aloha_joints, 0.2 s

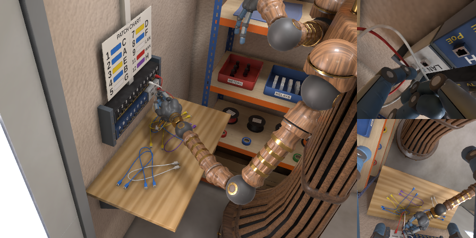R joints -73 104 57 136 -132 -113 -138, 355 -166 592, -19 15 -97, 43 90 5, 195, tips 0 -110 179, 109 0 179, 0 109 179, -109 0 179. L joints 59 35 -101 96 -31 1 -25, 761 -29 214, 71 -70 -2, 70 71 0, 0, tips 0 -21 146, 13 0 180, 0 25 104, -13 0 179. Torso joints 479. Base. Camera 266 1226 1254, 22 -72 -66, -94 -34 5
[1.031, 0.615, -1.771, 1.679, -0.534, 0.015, -0.436, 0.00, 0.000, -0.021, 0.146, 0.013, 0.000, 0.180, 0.000, 0.025, 0.104, -0.013, 0.000, 0.179, -1.266, 1.811, 0.999, 2.376, -2.302, -1.968, -2.410, 1.00, 0.000, -0.110, 0.179, 0.109, 0.000, 0.179, 0.000, 0.109, 0.179, -0.109, 0.000, 0.179, 0.479, 0.000, 0.000, 0.000]

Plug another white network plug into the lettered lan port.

[0.993, 0.681, -1.776, 1.666, -0.504, 0.018, -0.406, 0.00, 0.000, -0.026, 0.140, -0.003, 0.001, 0.171, 0.000, 0.025, 0.111, 0.002, 0.000, 0.171, -1.266, 1.811, 0.999, 2.376, -2.302, -1.968, -2.410, 1.00, 0.000, -0.110, 0.179, 0.109, 0.000, 0.179, 0.000, 0.109, 0.179, -0.109, 0.000, 0.179, 0.479, 0.000, 0.000, 0.001]
